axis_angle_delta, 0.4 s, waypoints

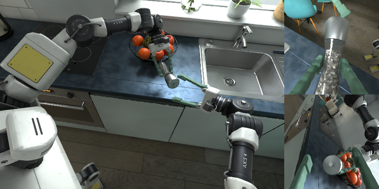R 698 13 195, -30 93 -20, 35 30 89, 100. L 758 153 133, -15 -69 -71, -93 33 -13, 38. Camera 312 -226 769, 34 44 -83, 80 -60 1

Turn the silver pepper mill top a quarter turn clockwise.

right position: -0.3 2.6 -0.1; rotation: -0.23 -0.70 0.68 14.6
left position: -4.2 1.2 0.4; rotation: -0.38 0.22 -0.90 11.9; gripper: 0.1
